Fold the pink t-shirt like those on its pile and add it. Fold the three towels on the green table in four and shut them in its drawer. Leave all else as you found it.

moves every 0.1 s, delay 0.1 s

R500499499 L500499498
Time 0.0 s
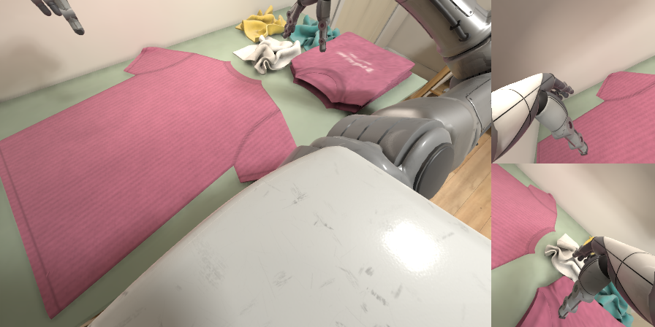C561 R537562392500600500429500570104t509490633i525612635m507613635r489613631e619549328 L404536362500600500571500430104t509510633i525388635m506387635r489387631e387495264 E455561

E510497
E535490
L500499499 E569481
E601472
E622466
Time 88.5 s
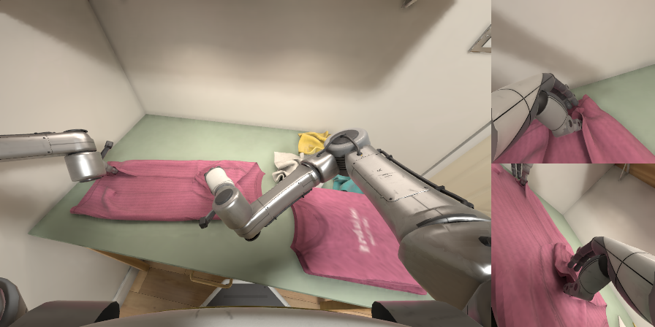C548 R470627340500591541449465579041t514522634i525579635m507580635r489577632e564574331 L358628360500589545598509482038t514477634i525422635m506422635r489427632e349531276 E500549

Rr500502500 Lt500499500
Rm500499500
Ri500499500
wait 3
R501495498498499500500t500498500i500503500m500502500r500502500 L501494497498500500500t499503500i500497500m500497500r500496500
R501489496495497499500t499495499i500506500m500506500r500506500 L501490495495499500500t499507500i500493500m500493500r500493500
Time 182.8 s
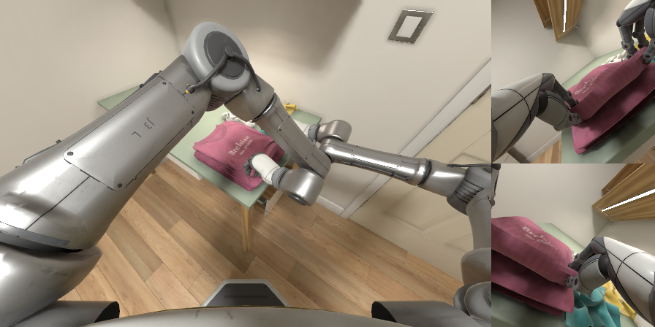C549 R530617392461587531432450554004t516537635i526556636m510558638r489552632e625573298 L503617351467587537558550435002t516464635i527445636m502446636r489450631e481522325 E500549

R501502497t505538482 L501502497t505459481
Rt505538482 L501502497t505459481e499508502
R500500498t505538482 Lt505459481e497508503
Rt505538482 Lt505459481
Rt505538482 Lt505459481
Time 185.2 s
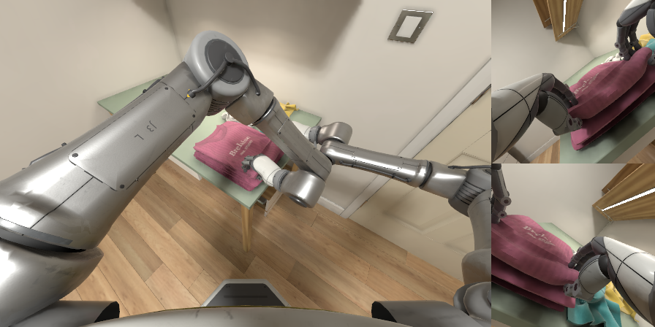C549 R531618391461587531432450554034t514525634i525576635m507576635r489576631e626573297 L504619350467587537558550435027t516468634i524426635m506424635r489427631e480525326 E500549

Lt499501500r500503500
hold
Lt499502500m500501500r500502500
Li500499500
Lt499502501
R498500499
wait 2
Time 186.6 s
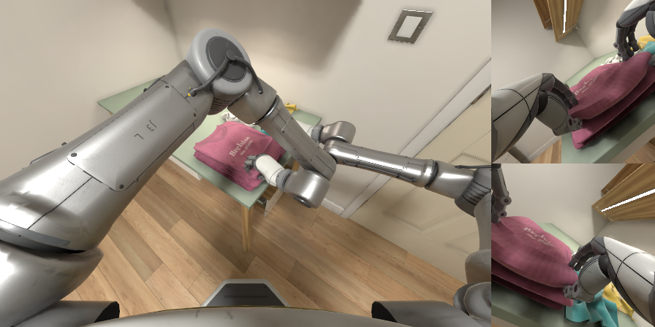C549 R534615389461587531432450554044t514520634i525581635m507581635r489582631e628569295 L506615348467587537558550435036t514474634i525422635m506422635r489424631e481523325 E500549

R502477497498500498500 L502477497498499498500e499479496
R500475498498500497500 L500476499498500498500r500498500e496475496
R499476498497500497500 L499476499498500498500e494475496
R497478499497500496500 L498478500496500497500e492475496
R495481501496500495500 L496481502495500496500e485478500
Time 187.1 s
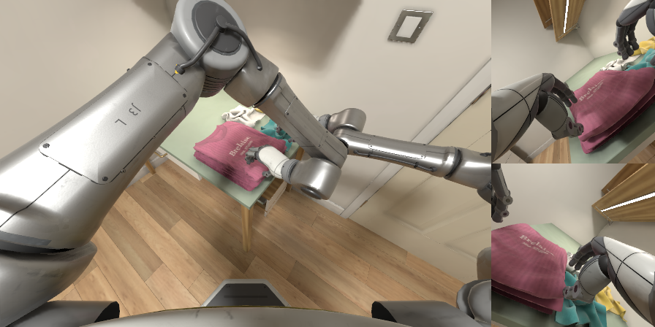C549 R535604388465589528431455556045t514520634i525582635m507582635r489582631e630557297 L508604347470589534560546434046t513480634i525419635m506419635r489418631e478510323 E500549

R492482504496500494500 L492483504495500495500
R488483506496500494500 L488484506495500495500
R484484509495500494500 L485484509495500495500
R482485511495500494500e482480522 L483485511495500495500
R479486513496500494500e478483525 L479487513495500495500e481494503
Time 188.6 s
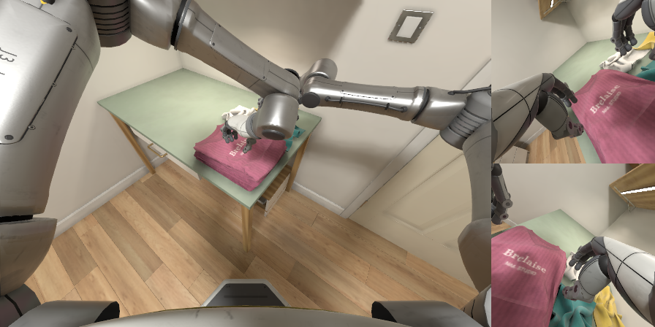C549 R518591400484598513424480561045t514520634i525582635m507582635r489582631e610541319 L490591359486598516565521427046t513480634i525419635m506419635r489418631e445497327 E500549

R504500495499503500500 L491499500499502500500
R510500492499505499500 L482500500499505499500
R516500488498508499500 L472500500498507499500
R520500485497510498500 L464500501497509499500
R524500484497512498500 L460500502497511499500
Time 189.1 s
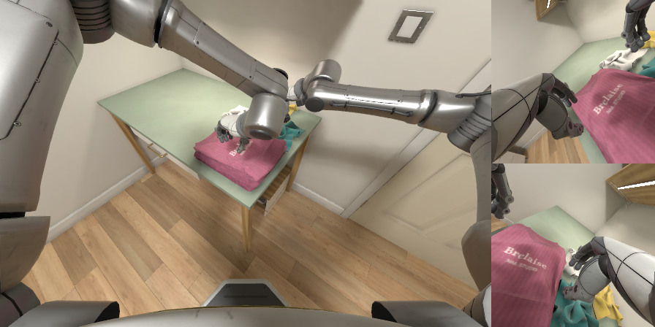C549 R522591397486598512428481567045t514520634i525582635m507582635r489582631e614542316 L484592359488598515561519423046t513480634i525419635m506419635r489418631e437495326 E500549

R525500482497512498500 L457501502497512498500
R527501482497513498500 L455501501496512498500
R527501482496513497500 L454500501496511498500
R527501482496513497500e514493485 L455501502497511499500
R527500482496513498500e514491484 L455501502497512499500
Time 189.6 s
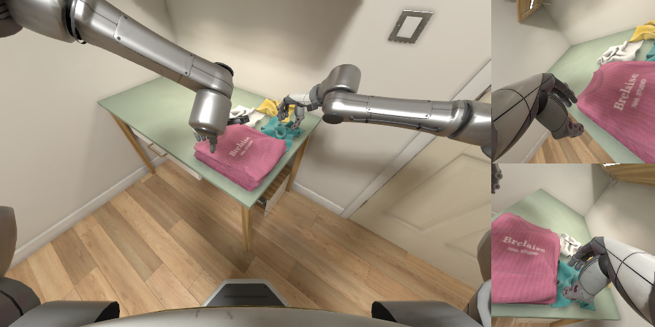C549 R538592388492599509447489584045t514520634i525582635m507582635r489582631e626540305 L460592361494599510542512410046t513480634i525419635m506419635r489418631e403493318 E500549

R527501481496513498500 L455501502496512498500e448501471
R527501481496513497500 L455500502496511498500
R527500482496513497500 L456500502497511498500
R527501483496512498500 L456501502497512498500
R525500484497511498500 L460501502497511499500
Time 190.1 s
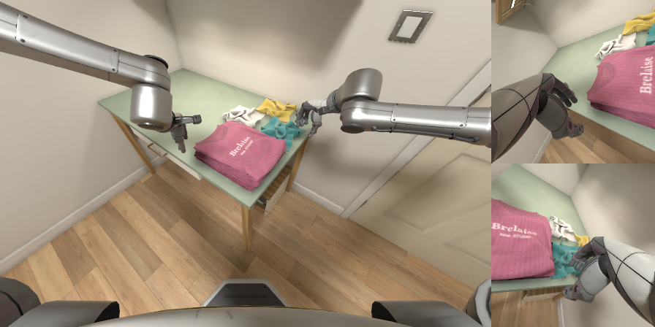C549 R553593379497600504468496595045t514520634i525582635m507582635r489582631e633537296 L437593362498600504522505402046t513480634i525419635m506419635r489418631e377494301 E500549

R521500486497510498500 L465500502498509499500
R517501489497508498500 L474500501498506499500
R511501492498506499500 L482500501499504499500e489502488
R506500496 L491500500
L497498500500501500500
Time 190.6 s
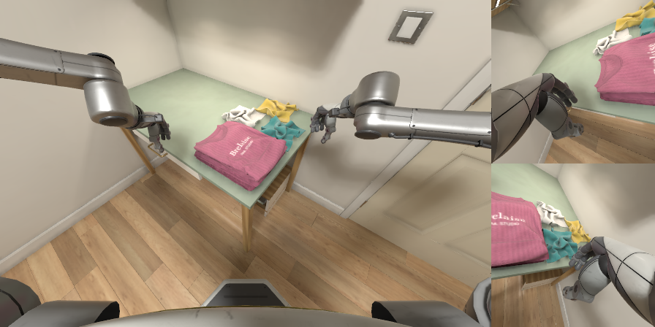C548 R562593373500600500482500598045t514520634i525582635m507582635r489582631e636535291 L423594363500600501509501400046t513480634i524419635m506419635r489418631e368497291 E500549

L500499499
R500499499
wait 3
R501499499 L501499498
hold
hold
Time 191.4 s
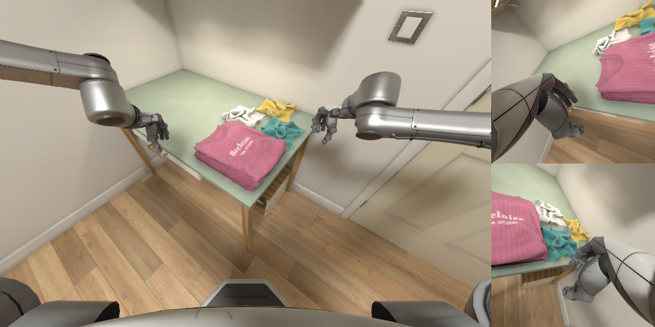C549 R563593373500600500483500599045t514520634i525582635m507582635r489582631e637535290 L423594363500600500508500400046t513480634i524419635m506419635r489418631e367497291 E500549

hold
B501502498
B504510493
B508521485
B513532477
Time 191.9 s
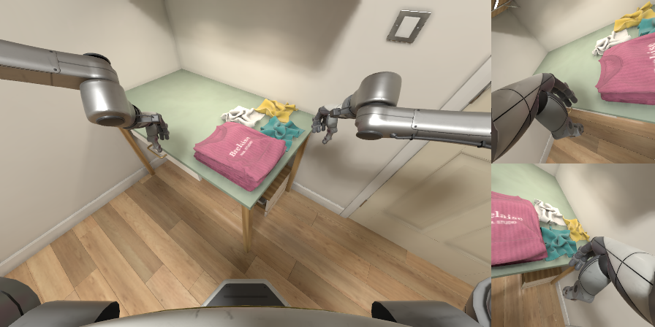C548 R562594373499600500483500599045t514520634i525582635m507582635r489582631e635535291 L422593363500600501508501400046t513480634i524419635m506419635r489418631e366497291 E500549

B517541470
L497501500 B521550464
B524556459
B526560455
B527562454
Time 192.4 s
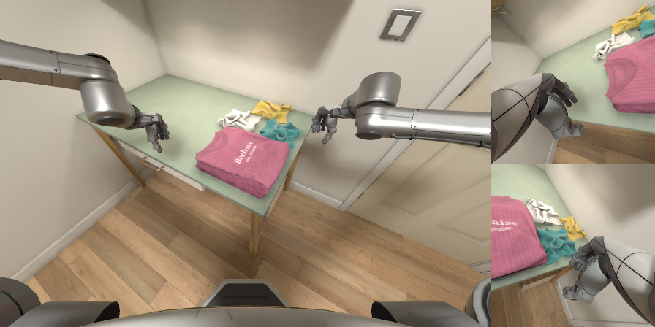C548 R563593373500600500483500599045t514520634i525582635m507582635r489582631e636535291 L423594363500600500508500400046t513480634i524419635m506419635r489418631e367497291 E500549

B527562454
B526560455
B524556458
B522550463
B518542469
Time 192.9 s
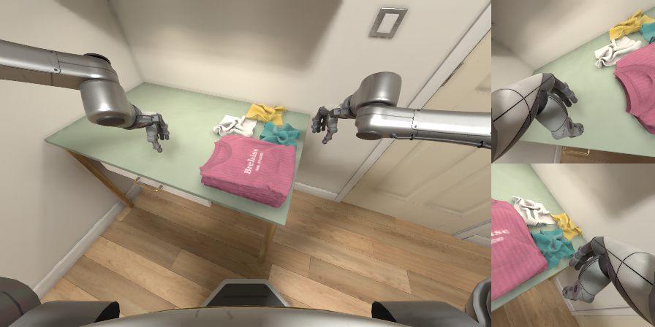C549 R563593373500600500483500599045t514520634i525582635m507582635r489582631e639535291 L423594363500600500508500400046t513480634i524419635m506419635r489418631e370497288 E500549

B514533476
B509523483
B505512491
B504507495
B509511492
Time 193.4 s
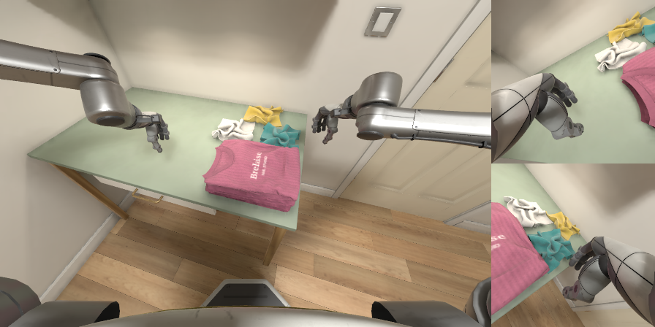C548 R563593373500600500483500599045t514520634i525582635m507582635r489582631e637535290 L423594363500600501508501400046t513480634i524419635m506419635r489418631e367497291 E500549

B517520484
B525530476
B533539469
B538545464
B541548462
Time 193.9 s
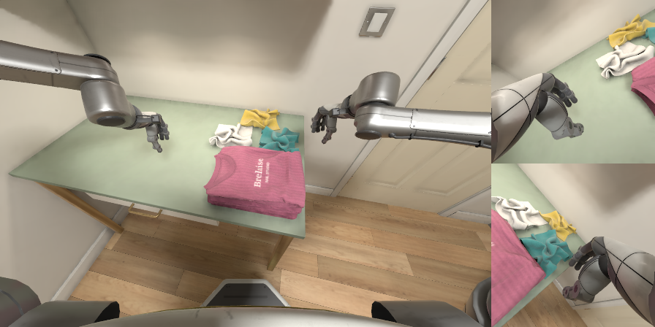C548 R563593373500600500483500598045t514520634i525582635m507582635r489582631e636535291 L423594364500600500508500400046t513480634i524419635m506419635r489418631e367497291 E500549

B543549460
B542548460
B539545463
B535540468
B529533473
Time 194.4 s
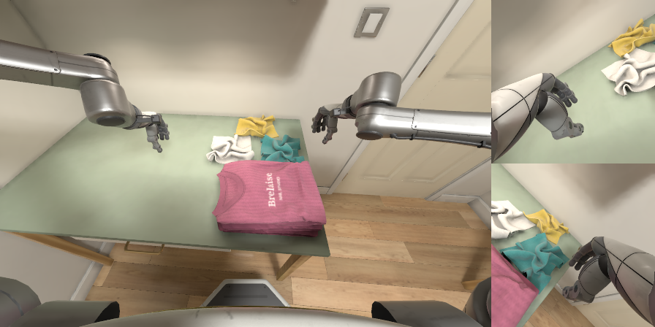C549 R563593373500600500483500599045t514520634i525582635m507582635r489582631e637535290 L423594363500600500508500400046t513480634i524419635m506419635r489418631e368497290 E500549

B521525480
B512515488
hold
hold
hold
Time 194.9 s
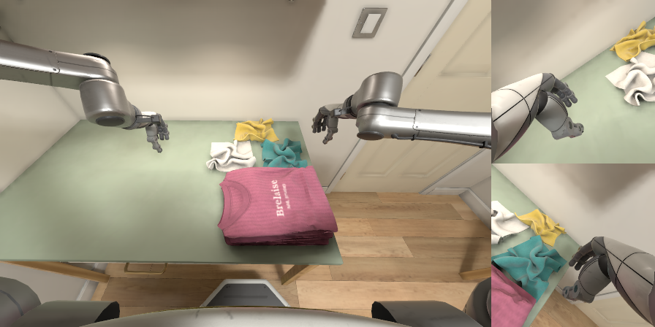C549 R563593372500600500483500599045t514520634i525582635m507582635r489582631e637535290 L423594363500600500508500400046t513480634i524419635m506419635r489418631e368497290 E500549

hold
hold
hold
hold
hold
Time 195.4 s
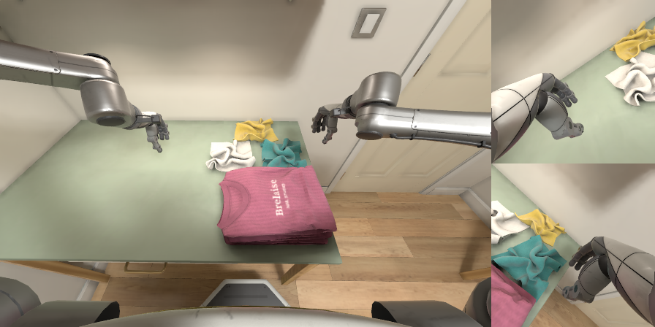C549 R563593373500600500483500599045t514520634i525582635m507582635r489582631e637535290 L423594363500600500508500400046t513480634i524419635m506419635r489418631e367497290 E500549

hold
hold
hold
L501500498500500499500
L505500497499498497500
L510501496497496493500
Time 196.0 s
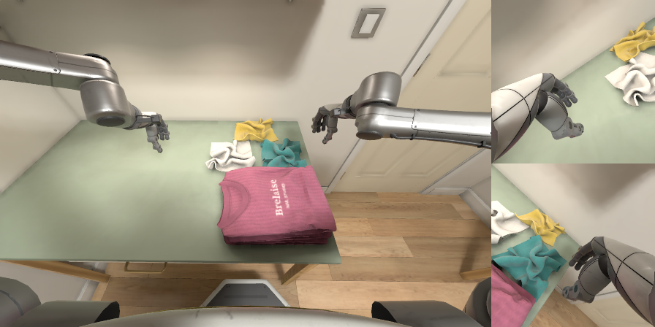C549 R563593373500600500483500599045t514520634i525582635m507582635r489582631e636535290 L423594363501600500509500400046t513480634i524419635m506419635r489418631e367497291 E500549

L517503494495493488500
L524504493493490483500
L530502492491487479500
L535500492489484475500
L540496493487481472500
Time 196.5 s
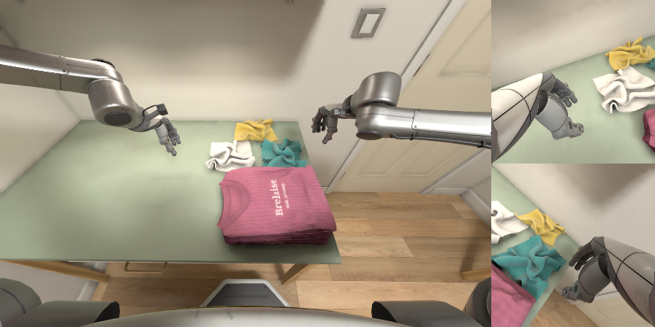C549 R563593373500600500483500599045t514520634i525582635m507582635r489582631e636535290 L436595360529595491524484404046t513480634i524419635m506419635r489418631e367500293 E500549

L544492496485477468500e502513511
L547486500483473465500e502514511
L548480505481470462500e500518511
L546474511478468460500e499521511
L541469518475465458500e499523511
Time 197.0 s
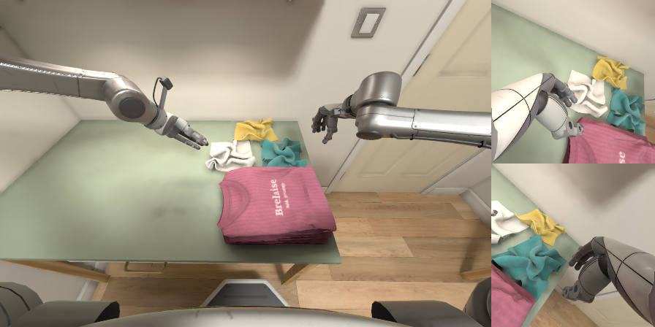C549 R563593373500600500483500599045t514520634i525582635m507582635r489582631e636535290 L462588360582557494539437433046t513480634i524419635m506419635r489418631e368506298 E500549

L534467526472463457500e499525511
L525466534469460456500
L514469541466458456500
L501476546463457456500
L489485549461456456500
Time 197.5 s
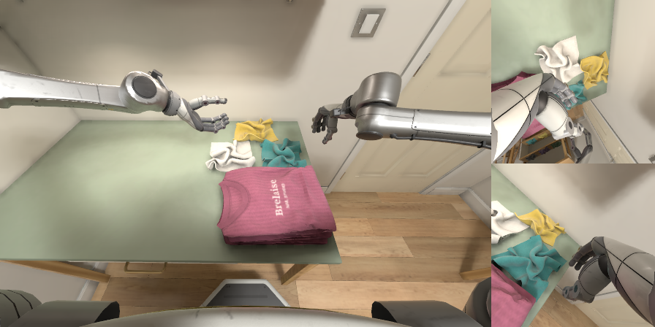C549 R563594373500600500483500599045t514520634i525582635m507582635r489582631e636535290 L476568382585494553490401505046t513480634i524419635m506419635r489418631e368520304 E500549

L479495549460456457500
L474504546459457458500
L472510539459457459500
L474515530459458460500e501525505
L478520520460460462500e503526506
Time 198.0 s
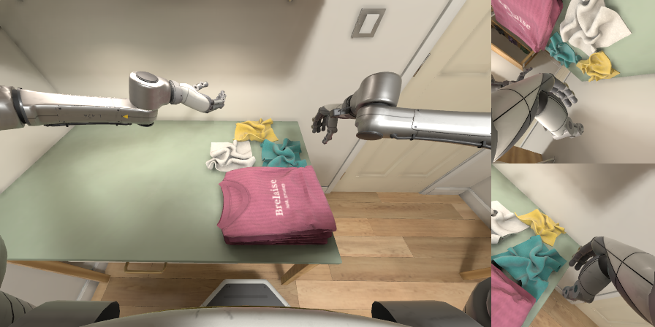C549 R563593373500600500483500599045t514520634i525582635m507582635r489582631e637535290 L461571407520514597414456524046t513480634i524419635m506419635r489418631e368532307 E500549

L481527510459463465500e504523506
L485530501460465468500e504520505
L487534493461467472500e503518504
L488534488463469476500e502516504
L489529485465471479500e502511504
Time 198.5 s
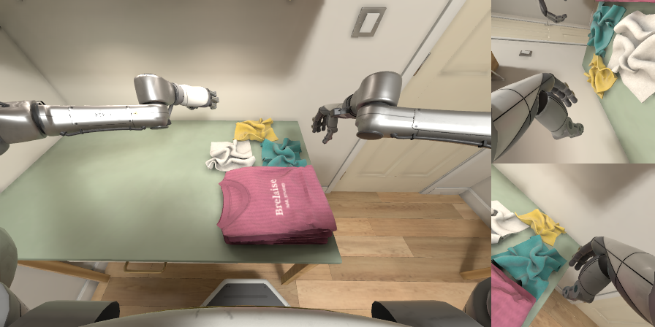C549 R563593373500600500483500599045t514520634i525582635m507582635r489582631e636535290 L453588407492570570402509480046t513480634i524419635m506419635r489418631e369540308 E500549

L489528482468473483500e502511502
L489524481471476486500e501509501
L491519481474479489500e502507502
L493515481478483492500e502506502
L495511483482487494500e501505501
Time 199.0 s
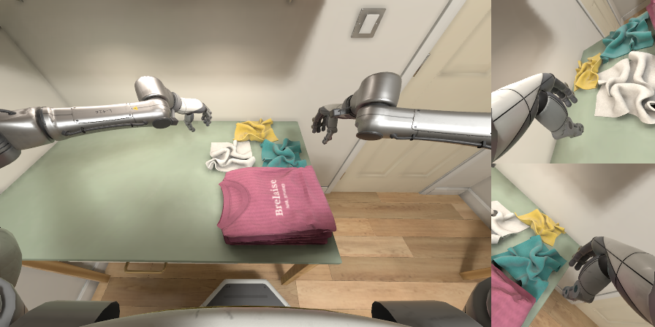C549 R563594373500600500483500599045t514520634i525582635m507582635r489582631e637535290 L448604395496599516427508432046t513480634i524419635m506419635r489418631e368546308 E500549

L496508486486490496500e502503502
L497505490490493497500e502502502
L499501494494496498500e502500502
Le502501502
L500499499
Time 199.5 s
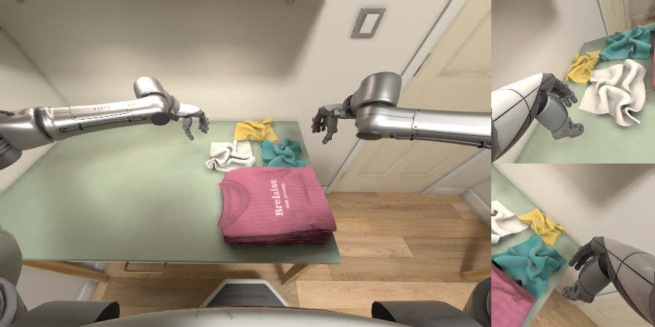C549 R563593373500600500483500599045t514520634i525582635m507582635r489582631e636535290 L447606390500600500435500424046t513480634i525419635m506419635r489418631e368546308 E500549

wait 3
R499499500t500502500r500499500 Lt500499500
R496500504500499500500r500498500 L503501501t500497500r500502500
R491501510500497500500t501507499i500498500m500499500 L506503504t501492499i500503500m500502500
R486503517500496500500t500501500i500499500 L509506507500501500500t500498500i501500500m500500501
R482504522500495500500t500502500 L511507509500502500500t500493499i500504500m500502500
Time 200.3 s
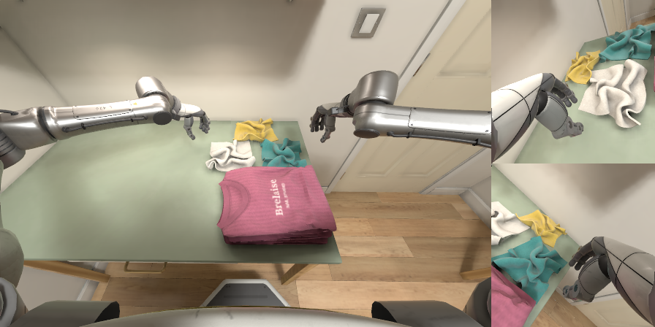C548 R560594376500600499480500598041t514524634i525581635m507581635r489581631e634537295 L448607392500600500435500424040t514476634i525420635m506420635r489419631e370547310 E500549

R479504524501494500500t499497500i500499500m500498500 L512508509501502500500t499503500i500500501m500501500
R477505524501493500500m500499500 L512509509501502500500i500500501
R475506523501493500500 L511509508501502500500i500499500
R474506522501493500500 L510509508
R473506520501493500500 L509510507500502500500
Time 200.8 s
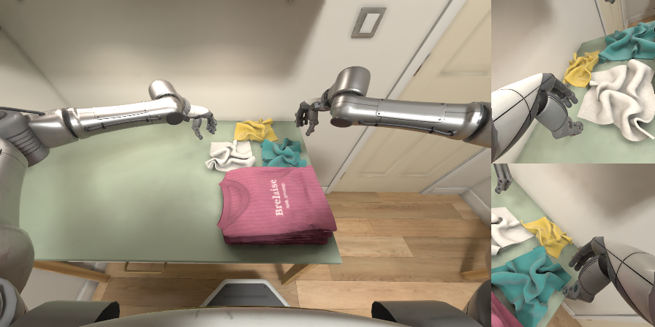C549 R550597387500600499470501595041t514522634i525580635m507580635r489580631e626540305 L454612396500600500432500426041t514477634i525421636m506421635r489420631e376550314 E500549

R473507518501493500500e477507522 L508510506500502500500
R473508517501493500500e476506522 L507510504501502500500
R473508515501493500500 L505510503
R472508513501492500500 L504511503500501500500
R471509512501491501500 L503510503
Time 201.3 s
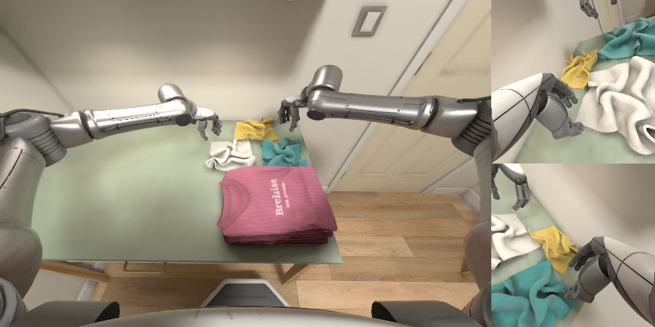C549 R536600398500600499458501591042t514522634i525579635m507580635r489580631e614543316 L458617400500600500430500428041t514478634i525421635m506421635r489420631e380553317 E500549

R470511511500491501500 L503511502500501500500
R469511510501491500500 L503511501
R471510507501492500500 L502510501
R475509505501493500500 L501508501
R481506503501495500500 L501506500501501500500
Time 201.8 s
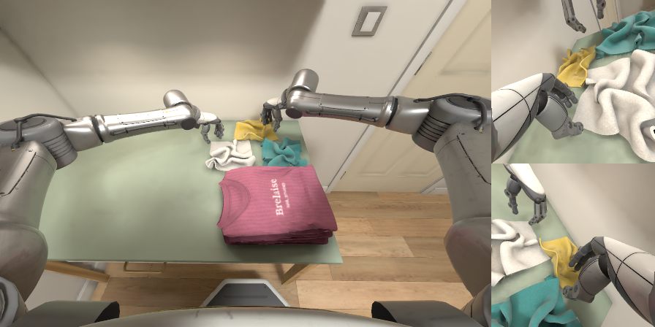C549 R519607404500600500443501582042t514522634i525579635m507580635r489580631e600548325 L459623401500600500429500429041t514478634i525421635m506421635r489420631e384558319 E500549

R487504501500497500500 L501504499
R493502500500498501500
hold
hold
L500499499
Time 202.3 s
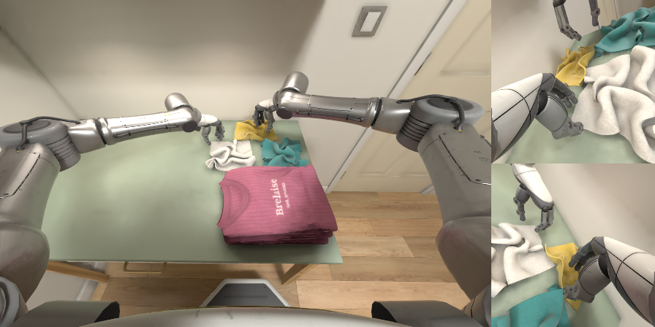C549 R514609405500600500439500579042t514522634i525579635m507580635r489580631e597549327 L460625402500600500429500430041t514478634i525421635m506421635r489420631e384558319 E500549

hold
L500501499
L501502499
L502504499
L502506498
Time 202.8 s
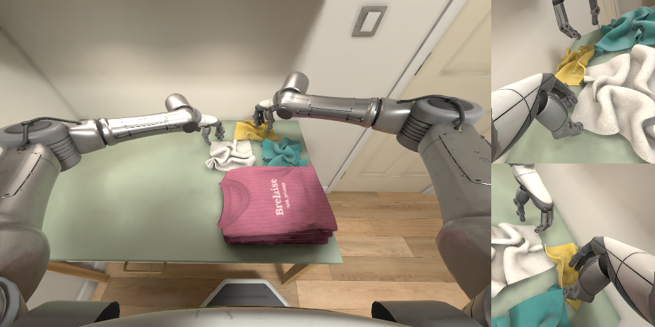C549 R514609405500600500439500579042t514522634i525579635m507580635r489580631e597549327 L460626402500600500429500430041t514478634i525421635m506421635r489420631e384559319 E500549

L502507498
L501507499
L501506499
L500506499
L500504499
